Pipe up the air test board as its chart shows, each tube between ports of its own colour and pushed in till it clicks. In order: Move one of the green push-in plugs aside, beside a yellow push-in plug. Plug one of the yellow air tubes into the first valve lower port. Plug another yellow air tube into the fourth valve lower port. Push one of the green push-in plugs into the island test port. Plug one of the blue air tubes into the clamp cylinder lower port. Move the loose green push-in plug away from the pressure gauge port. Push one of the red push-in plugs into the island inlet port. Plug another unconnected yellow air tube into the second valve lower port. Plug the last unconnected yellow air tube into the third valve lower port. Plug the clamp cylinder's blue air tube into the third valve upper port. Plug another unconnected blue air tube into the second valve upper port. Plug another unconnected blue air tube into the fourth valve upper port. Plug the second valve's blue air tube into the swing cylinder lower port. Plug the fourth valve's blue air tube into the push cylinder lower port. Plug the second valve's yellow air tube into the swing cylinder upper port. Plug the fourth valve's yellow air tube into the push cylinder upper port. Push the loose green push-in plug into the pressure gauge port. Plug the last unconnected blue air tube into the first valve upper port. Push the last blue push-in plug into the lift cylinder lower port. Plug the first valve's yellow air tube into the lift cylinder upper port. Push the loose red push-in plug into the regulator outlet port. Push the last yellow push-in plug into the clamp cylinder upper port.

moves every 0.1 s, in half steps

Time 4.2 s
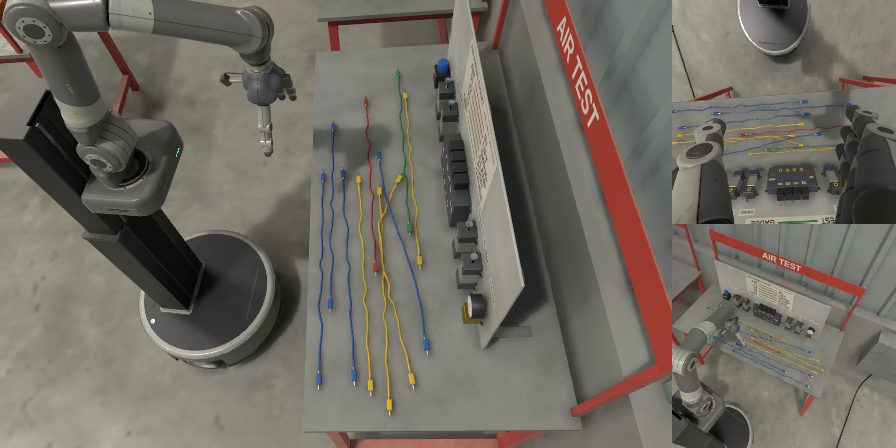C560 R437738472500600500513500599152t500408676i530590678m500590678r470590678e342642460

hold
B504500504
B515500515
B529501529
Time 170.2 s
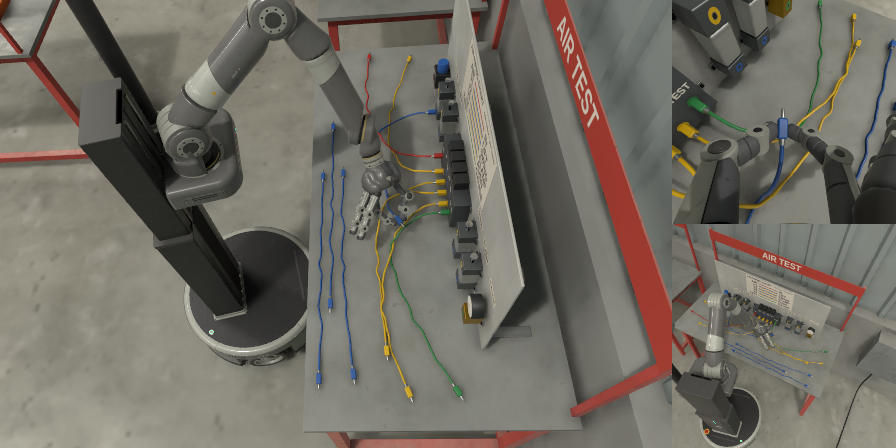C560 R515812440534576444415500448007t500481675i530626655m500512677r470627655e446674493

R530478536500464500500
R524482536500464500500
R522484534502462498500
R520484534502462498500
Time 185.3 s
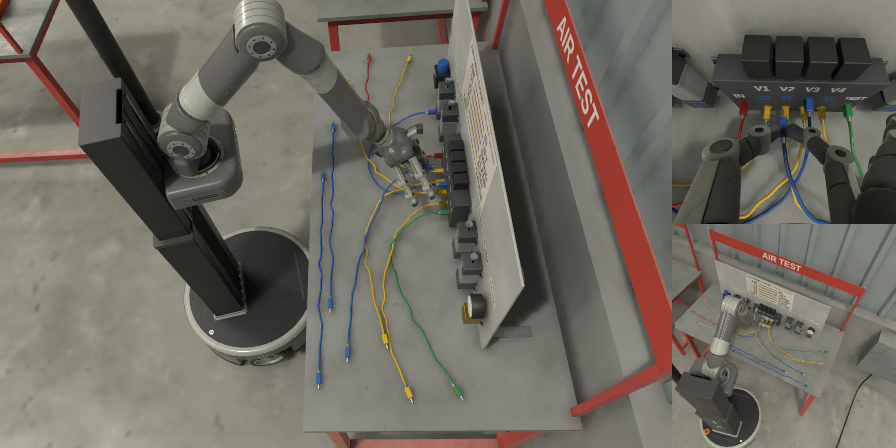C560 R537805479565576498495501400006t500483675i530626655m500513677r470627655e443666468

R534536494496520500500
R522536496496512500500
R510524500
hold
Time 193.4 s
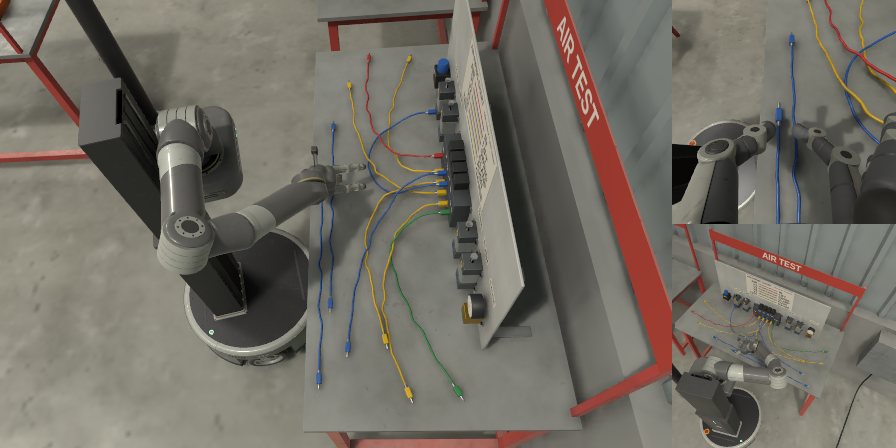C560 R458821484502575566600500497020t500477676i530625657m500521678r470625657e401720374

R494520500498492500500e512514500
Re508498502
hold
hold
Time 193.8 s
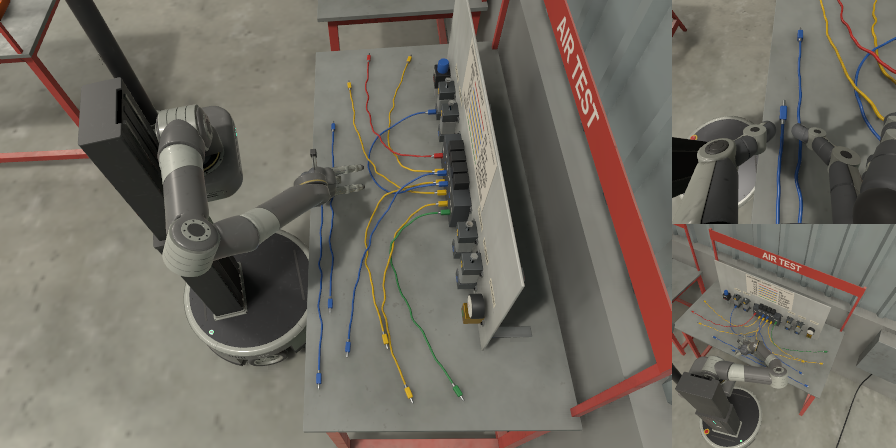C560 R457824484500575566600500501020t500477676i530625657m500521678r470625657e402721374

R500508514
R498518528
R498526534500502500500
R498530532
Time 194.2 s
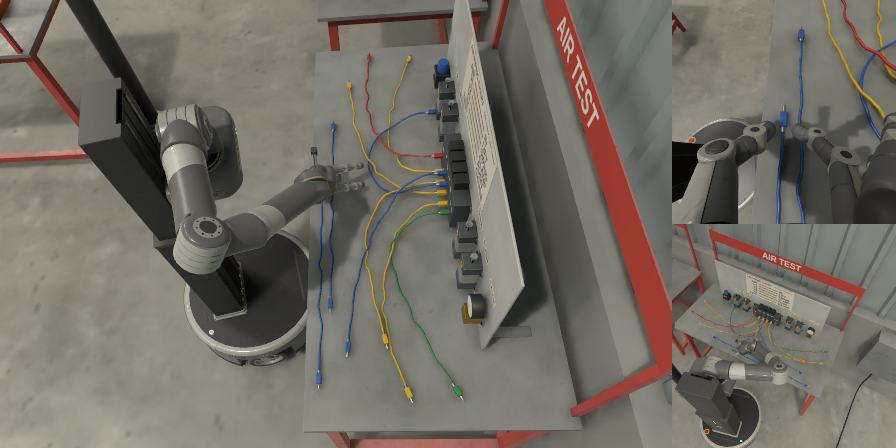C560 R457828489500576566600500500020t500477676i530625657m500521678r470625657e409722376

R500532524500502500500
R500530514
R500522506
R500514502
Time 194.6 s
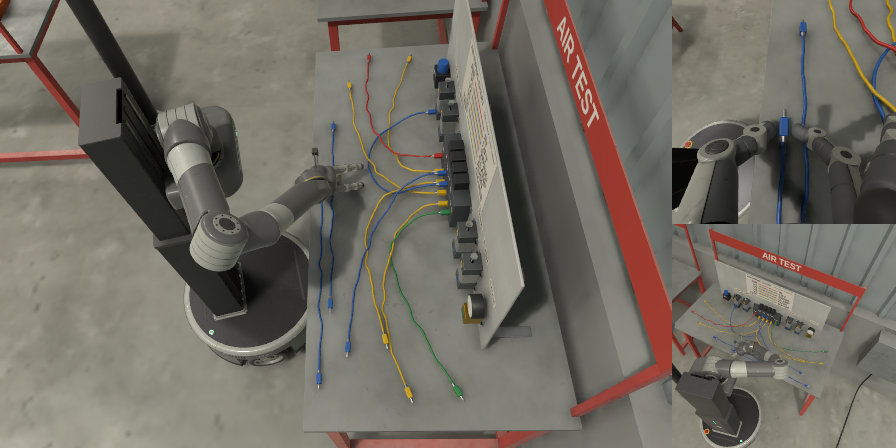C560 R457834493500575566600500499020t500477676i530625657m500521678r470625657e416725378

R500508500
R500506500
Rt500499500
hold
Rt500503500m500496500
Rt500504500m500495500
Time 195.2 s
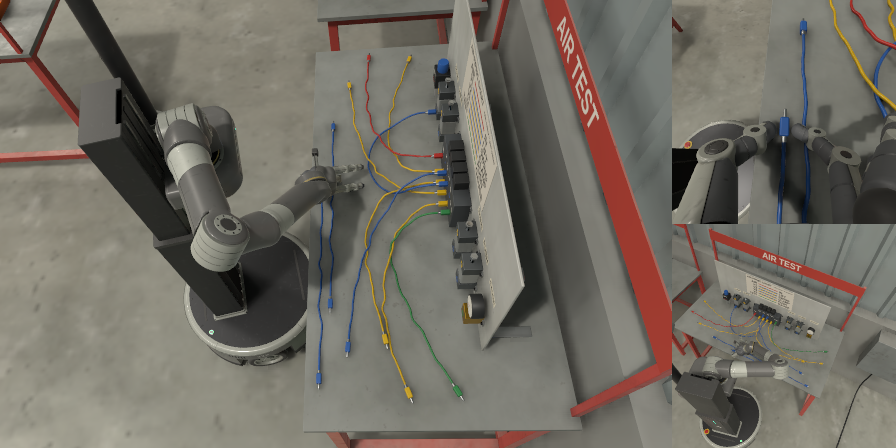C560 R457834493500575566600500499019t500478675i530625657m500520678r470626656e416725378

Rm500495500
Rt500504500m500495500
Rt500504500m500495500
Rt500505500m500494500
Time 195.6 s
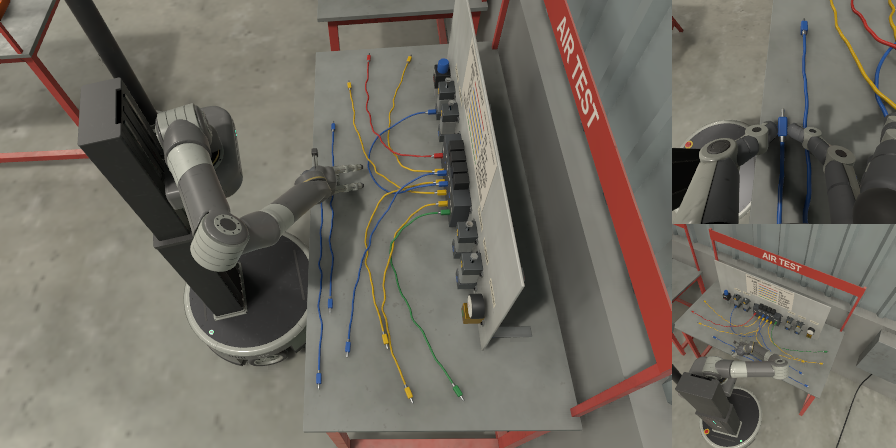C560 R456834493500575566600501499012t500480676i530625657m500515679r470626656e416725378

Rt500506498i500499501m500491496r500498502
Rt500517492i500494505m500474486r500494505
Rt500528486i500493506m500460475r500493506
Rt500531484i500492506m500458472r500493506
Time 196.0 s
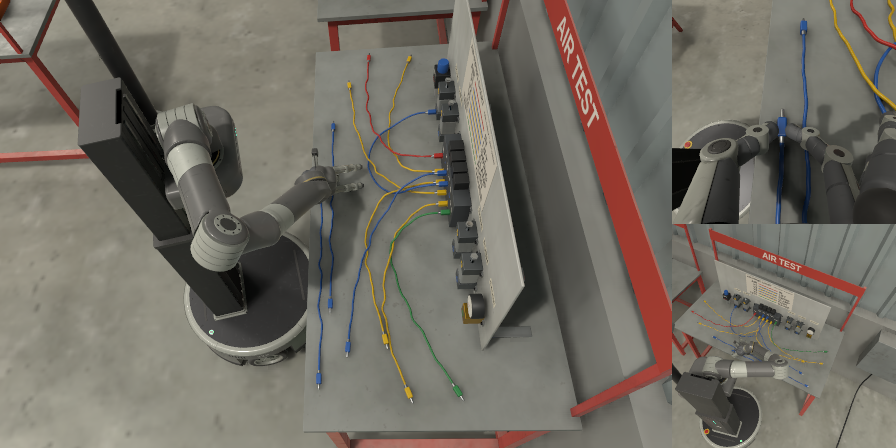C560 R457834493500575566600500499007t500481675i530620661m500512677r470624658e416725378

Ri500492506m500458472r500493506
Ri500492506r500492506
Ri500492505
Ri500492505r500492506
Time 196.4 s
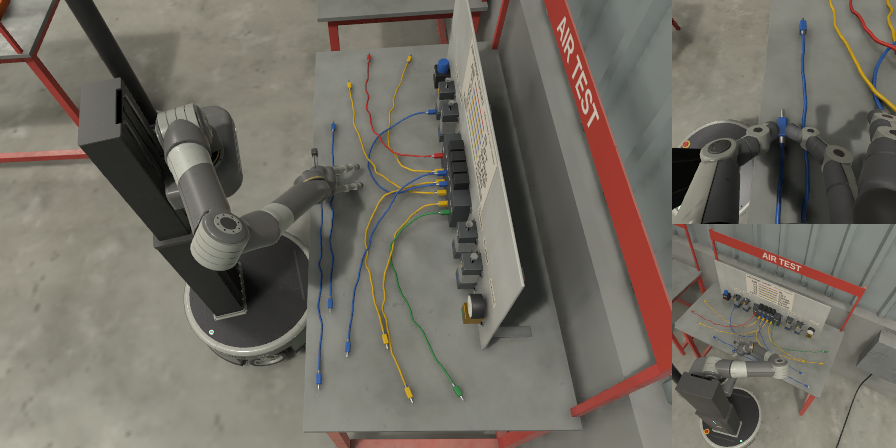C560 R457834493501576566600499499007t500482675i530611668m500512677r470621660e416724378

Ri500492505
Ri500508494r500506495
Ri500517488r500511490
Ri500517488r500512489
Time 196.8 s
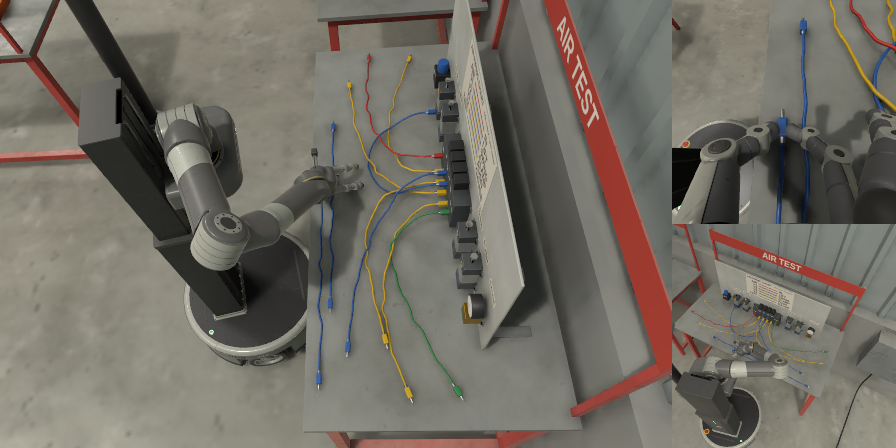C560 R457835493501576566600499499006t500482675i530614665m500512677r470626656e416724378

Ri500511491m500457472r500506494
Ri500505495r500499501
Rr500496504
Ri500506495r500495505
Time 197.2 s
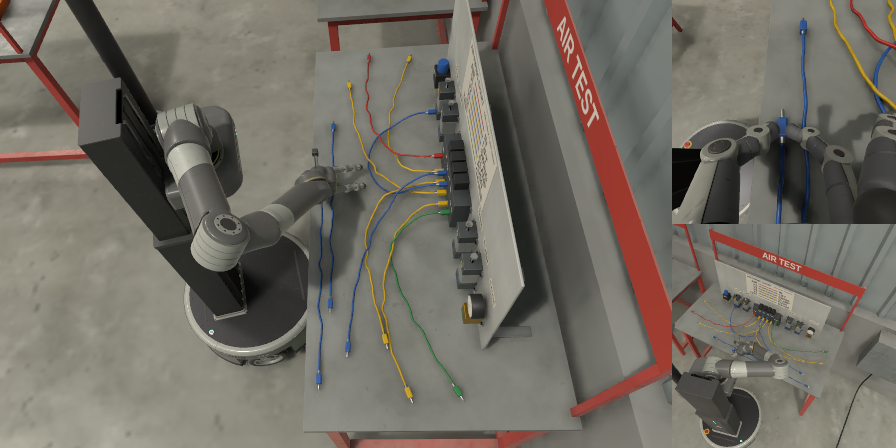C560 R457835493500575566600500499006t500482675i530621660m500512677r470630652e416725378

hold
hold
hold
R502486498500506500500e490488498
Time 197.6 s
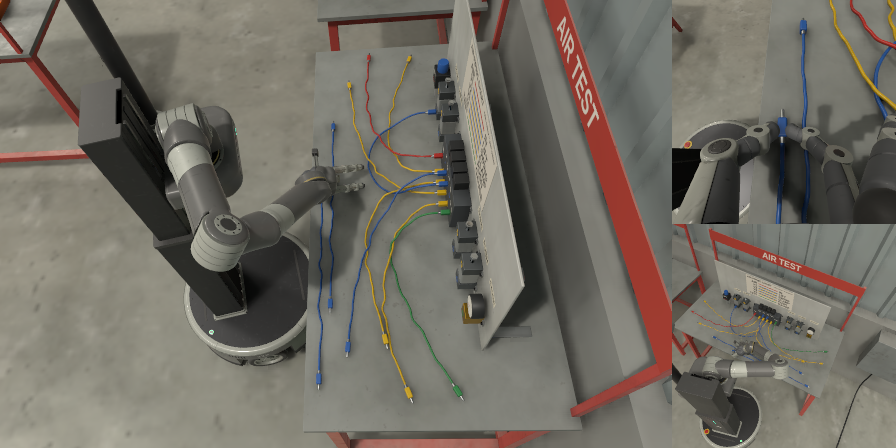C560 R457835493500575566600500499006t500482675i530626656m500512677r470627655e416725378

R506466496500510500500e480470496
R516446492500516498500e472454498
R530436486500522498500e468446502
R546434481500528500500e468440504
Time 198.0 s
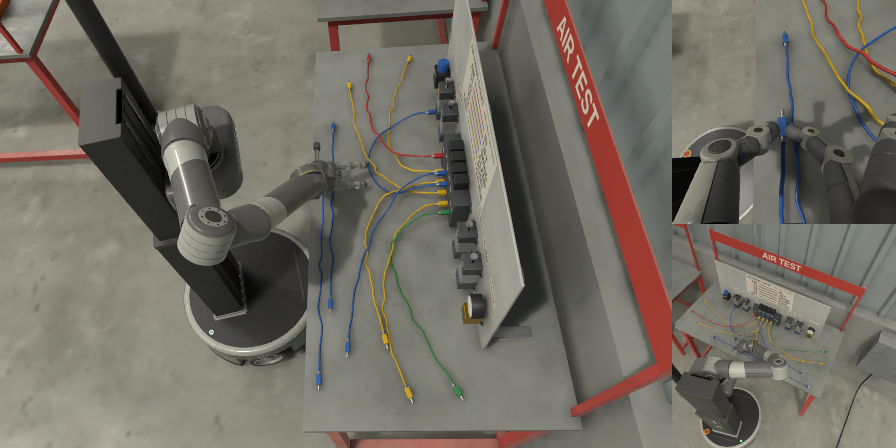C560 R461824491509576565599500487006t500482675i530626655m500512677r470627655e410715378

R558434475500532500500e472438510
R562440473500534500500e478436514
R564448473502536500500
R566456473502536500500
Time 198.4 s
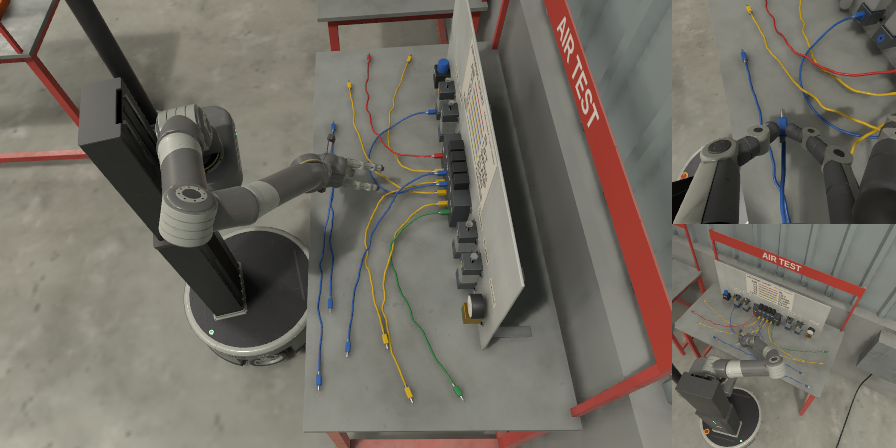C560 R475810485525576560592500461006t500482675i530627655m500512677r470627655e406700381

R566464473500536500500
R562478473500536500500
R558488475500534498500
R558494475500534498500
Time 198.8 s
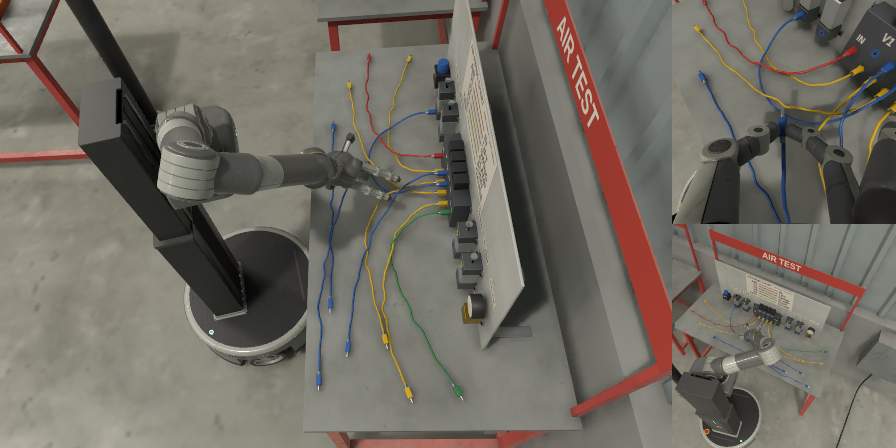C560 R489805479540576552578501438006t500482675i530627655m500512677r470627655e413680397

R560496475498534498500
R560496475498536498500
R560496473498536500500
R560498473498536500500
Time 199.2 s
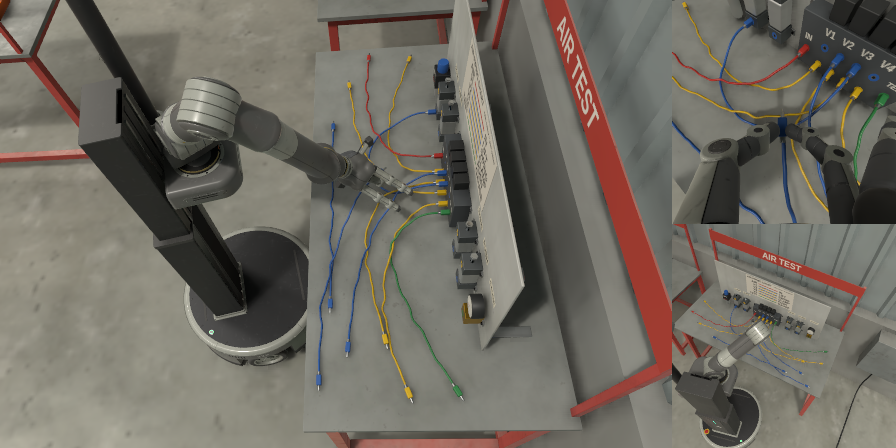C560 R501804474551576541562501421006t500482675i530627655m500512677r470627655e424667419

R560498475498536500500
R562498475498536500500
R562498475498536500500
R562498473498536500500
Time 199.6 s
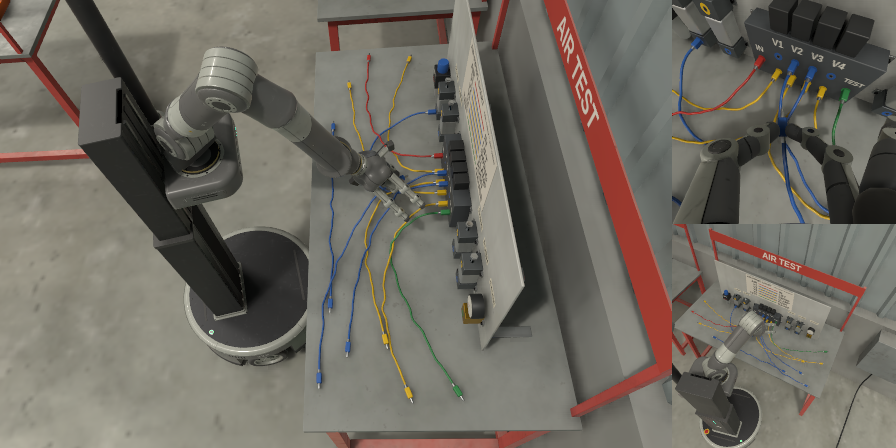C560 R517803467561576524535501406006t500482675i530627655m500512677r470627655e432664433

R562500473498536500500
R564504475496536500500
R564510477496534502500
R558520483498530502500
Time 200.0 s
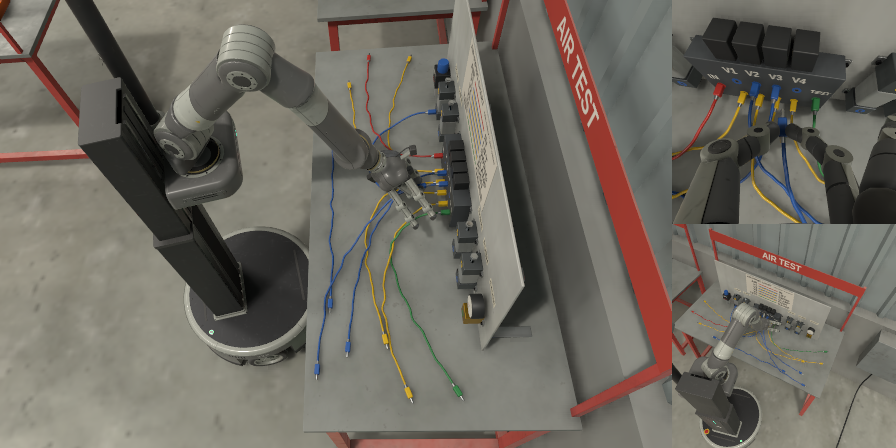C560 R532804460565576506509501400006t500482675i530627655m500512677r470627655e440665447

R550532487498526500500
R536536490498520500500
R522534496498512502500
R508522498
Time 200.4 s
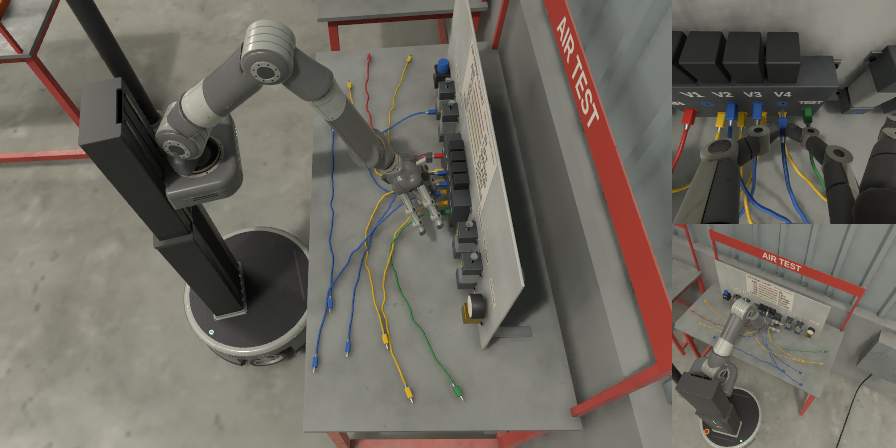C560 R541810458565576496494501400006t500482675i530627655m500512677r470627655e448671456

R500510500498502500500
hold
hold
hold
